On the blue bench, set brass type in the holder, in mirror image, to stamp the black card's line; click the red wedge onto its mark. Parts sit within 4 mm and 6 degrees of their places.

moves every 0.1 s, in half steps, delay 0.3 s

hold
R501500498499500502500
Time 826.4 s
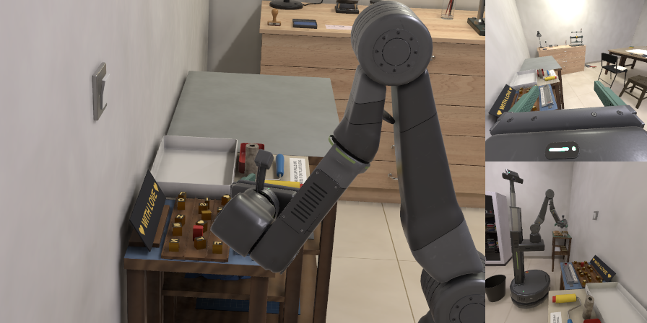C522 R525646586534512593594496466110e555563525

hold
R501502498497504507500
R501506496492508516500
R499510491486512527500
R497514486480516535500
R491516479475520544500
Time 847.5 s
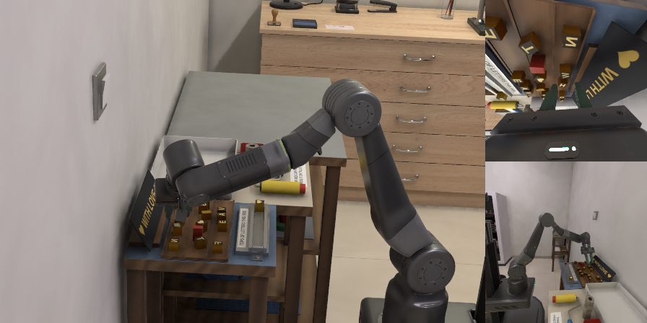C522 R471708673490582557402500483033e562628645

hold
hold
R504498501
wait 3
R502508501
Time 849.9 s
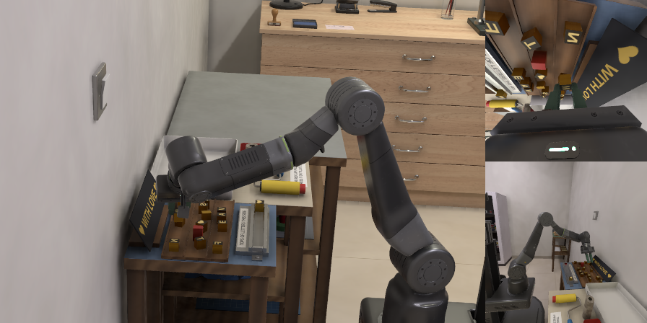C522 R472703674487582556403500478021e566626646

R543496523500424500500
R545498523500420500500
R544498521500422500500
R542498520500424500500
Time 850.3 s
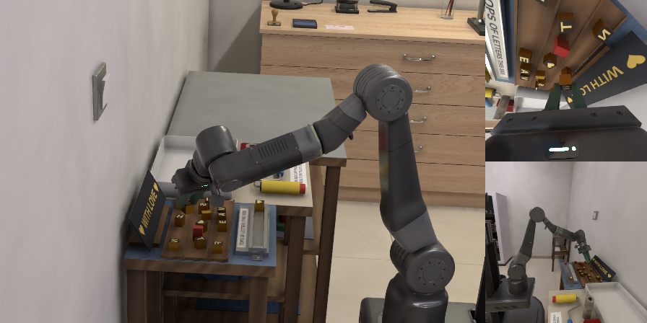C522 R478702678464582545422500438021e584619652

R540498519500430500500
R536498518500436500500
R535500515503440499500
R536500513503440499500
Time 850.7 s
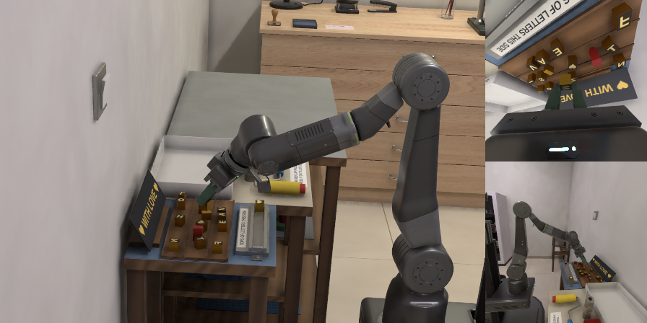C522 R487702682445582519467499406021e601615657

R536500513501438498500
R535498515500436500500
R541500516500428500500
R547500518500420500500
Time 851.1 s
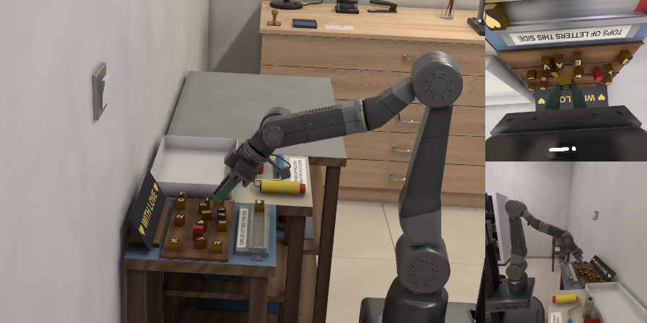C522 R495702685443582494511500401021e607615658

R550498521500416500500
R554500522500414500500
R555500523501412498500
R554502522501414498500
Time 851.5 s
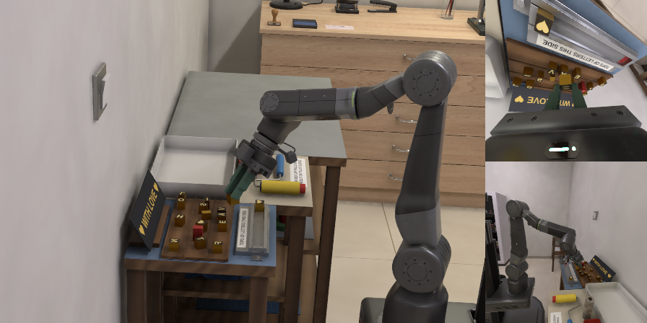C522 R504702689454581464562500421021e602616662

R548508520501424498500
R542514518500436500500
R532520512500454500500
R521524508501470498500
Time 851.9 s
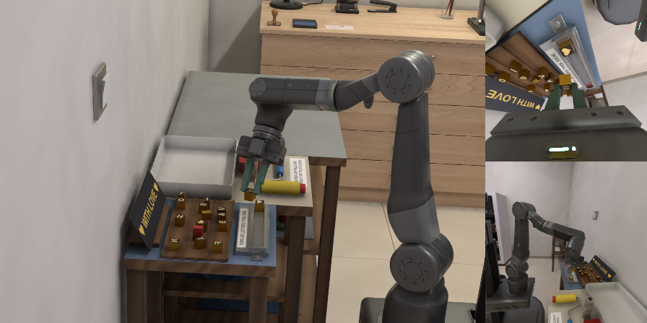C522 R515702694483581444596500471021e591618671

R512520502501484498500
R504512501
hold
R501502498
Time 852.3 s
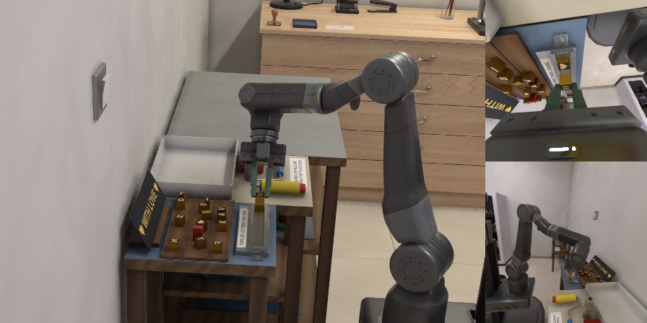C522 R520707697497581442600500496021e585620674

hold
hold
hold
hold
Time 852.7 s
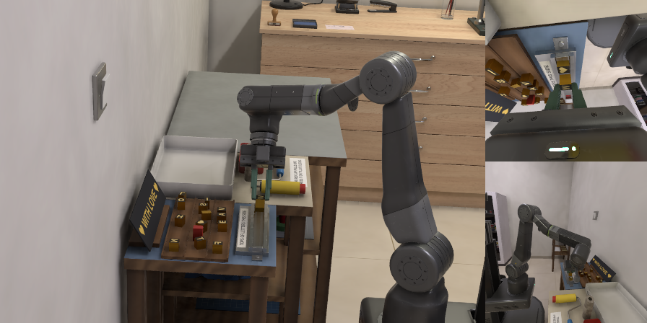C522 R520708697498581442600500496021e585620675

hold
R501498498
hold
hold
R501498498
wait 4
R501506496
R502514494
R501518496
R501516498
R501514498
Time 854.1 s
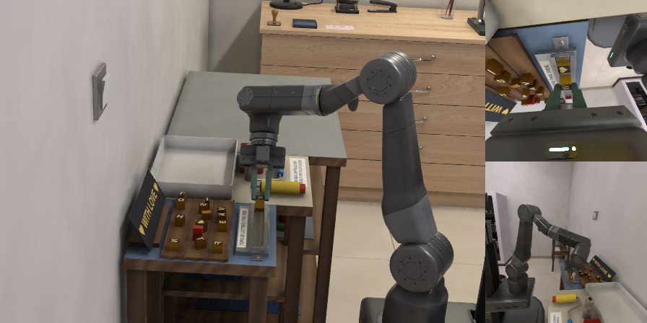C522 R520709696498581442600500496021e584620675

R501512498
R502508501
R503504503
R502502505
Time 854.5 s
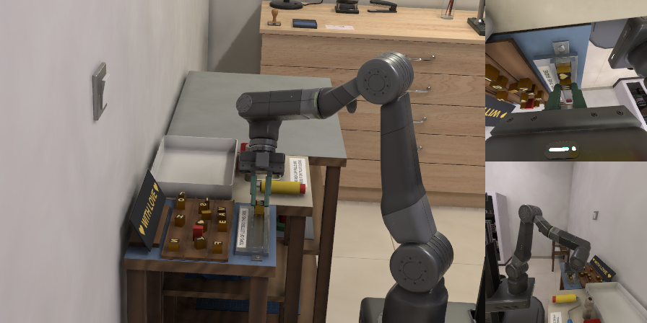C522 R519712696497581442600500496021e583621675

hold
hold
hold
R502498501
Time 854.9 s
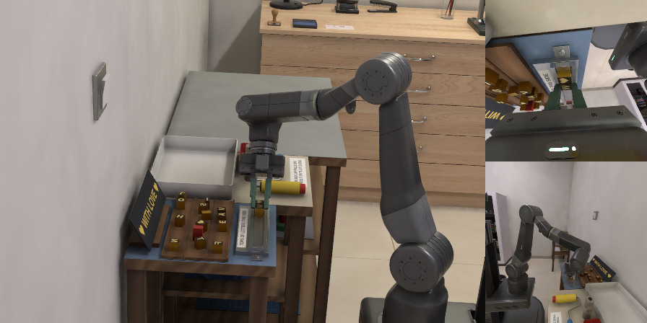C522 R519714697497581442600500496021e582621676

R502498501500498500510
R503500499500498500507
hold
hold
R501498498
